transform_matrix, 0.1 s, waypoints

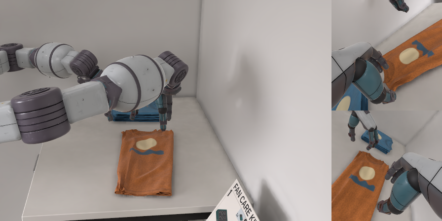R 902 77 171, 0 0 -100, 18 98 0, 66, tips 21 15 153, 30 101 154, 6 101 155. L 765 311 91, 12 -1 -99, -98 13 -12, 66, tips 21 -15 153, 30 -101 154, 5 -101 154. Base. Camera 701 -1261 775, 14 91 -39, 99 -14 3
right matrix: -0.984 0.180 0.005 0.902 0.180 0.984 -0.004 0.077 -0.006 -0.003 -1.000 0.171; gripper: 0.066; thumb: 0.021 0.015 0.153; index: 0.030 0.101 0.154; middle: 0.006 0.101 0.155
left matrix: -0.135 -0.983 0.124 0.765 -0.991 0.134 -0.012 0.311 -0.005 -0.125 -0.992 0.091; gripper: 0.066; thumb: 0.021 -0.015 0.153; index: 0.030 -0.101 0.154; middle: 0.005 -0.101 0.154
base: 0.000 0.000 0.000

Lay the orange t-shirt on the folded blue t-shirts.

right matrix: -0.983 0.183 0.013 0.903 0.184 0.983 0.000 0.079 -0.013 0.003 -1.000 0.170; gripper: 0.070; thumb: 0.021 0.012 0.153; index: 0.030 0.104 0.154; middle: 0.006 0.104 0.155
left matrix: -0.161 -0.979 0.124 0.766 -0.987 0.160 -0.015 0.307 -0.005 -0.125 -0.992 0.092; gripper: 0.071; thumb: 0.021 -0.012 0.153; index: 0.030 -0.104 0.154; middle: 0.005 -0.104 0.154
